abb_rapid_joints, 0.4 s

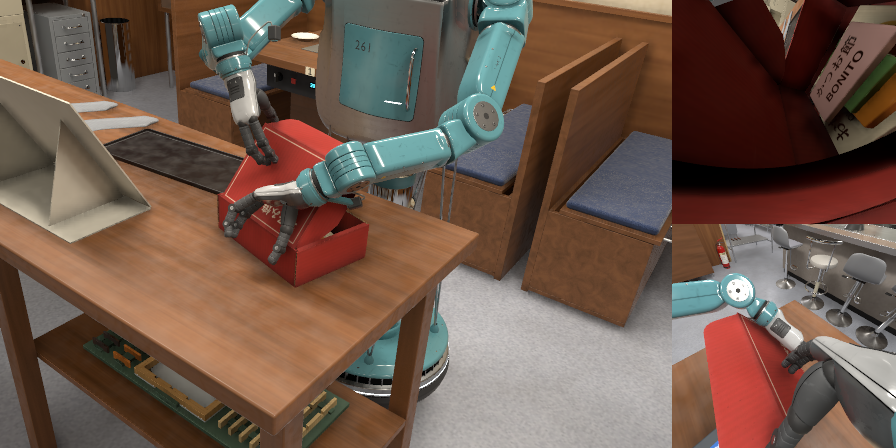R joints 60 13 -41 85 62 -92 39, 494 -9 200, -50 33 -80, 84 39 -37, 95, tips -3 -16 118, 21 94 125, 4 94 126. L joints 55 13 -44 54 81 -49 -93, 639 57 68, 52 -16 -84, 5 99 -16, 80, tips 15 1 124, 21 -94 125, 4 -94 125. Torso joints 332. Base. Camera 1358 654 630, -75 -45 -48, -54 84 6
T_ROB_R: MoveAbsJ [59.8,13.1,-41.0,85.3,61.9,-91.9,39.4], vmax, fine, tool0;
T_ROB_R: g_MoveTo 94.9;
T_ROB_R: Set_thumb [-3.3,-15.8,118.4];
T_ROB_R: Set_index [21.0,94.0,125.2];
T_ROB_R: Set_middle [4.0,94.3,125.5];
T_ROB_L: MoveAbsJ [55.0,13.2,-44.0,53.9,80.6,-48.7,-93.4], vmax, fine, tool0;
T_ROB_L: g_MoveTo 79.8;
T_ROB_L: Set_thumb [14.8,0.8,124.3];
T_ROB_L: Set_index [21.0,-94.2,125.2];
T_ROB_L: Set_middle [3.7,-93.8,125.4];
Set_torso [332.5];
Set_base [0.0,0.0,0.0];

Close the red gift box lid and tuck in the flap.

T_ROB_R: MoveAbsJ [51.4,14.4,-46.8,98.9,43.8,-75.1,37.6], vmax, fine, tool0;
T_ROB_R: g_MoveTo 67.6;
T_ROB_R: Set_thumb [19.7,5.0,124.7];
T_ROB_R: Set_index [21.0,94.4,125.2];
T_ROB_R: Set_middle [4.1,93.5,125.6];
T_ROB_L: MoveAbsJ [54.8,12.8,-45.2,55.3,78.5,-47.4,-90.2], vmax, fine, tool0;
T_ROB_L: g_MoveTo 79.7;
T_ROB_L: Set_thumb [15.4,0.5,123.9];
T_ROB_L: Set_index [21.1,-94.1,125.2];
T_ROB_L: Set_middle [3.8,-93.3,125.4];
Set_torso [331.7];
Set_base [0.1,0.0,0.0];
